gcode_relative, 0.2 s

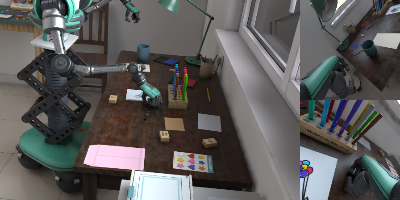R 570 -362 -4, 0 0 -100, 97 -23 0, 4, tips 17 32 106, 18 58 108, 7 44 73, -10 40 64, -22 40 59. L 356 467 196, 0 -1 -100, -94 34 0, 14, tips 17 -27 107, 17 -67 108, 7 -43 74, -10 -40 66, -21 -39 60. Base. Camera 622 -1859 780, -4 90 -44, 99 8 8

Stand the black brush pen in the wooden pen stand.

T1 G91 G1 X-0.5 Y-1.2 Z9.8 A-1.1 B0.1 C0.0 S2.9
T2 G91 G1 X0.0 Y0.0 Z0.0 A0.0 B0.0 C0.0 S13.4
